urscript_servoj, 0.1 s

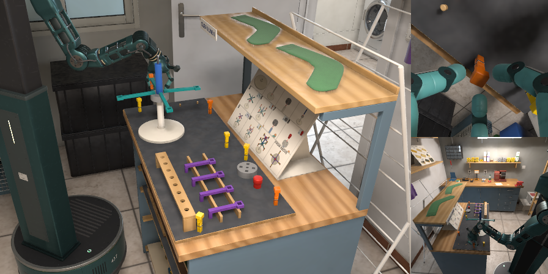R joints 67 16 98 22 -80 148, 286 -390 85, 0 0 -100, -85 53 0, 34, tips 0 -26 152, 22 13 152, -22 13 152. Torso joints 786. Base. Camera -1132 -1275 834, 78 37 -51, 43 -90 1
servoj([1.1755, 0.2789, 1.7085, 0.3811, -1.3990, 2.5772])
rq_move(196)
set_thumb([0.000, -0.026, 0.152])
set_index([0.022, 0.013, 0.152])
set_middle([-0.022, 0.013, 0.152])
set_torso([0.786])
set_base([0.000, 0.000, 0.0000])

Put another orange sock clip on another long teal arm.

servoj([1.1778, 0.2736, 1.6860, 0.3872, -1.3763, 2.5596])
rq_move(200)
set_thumb([0.000, -0.025, 0.151])
set_index([0.019, 0.011, 0.152])
set_middle([-0.020, 0.012, 0.151])
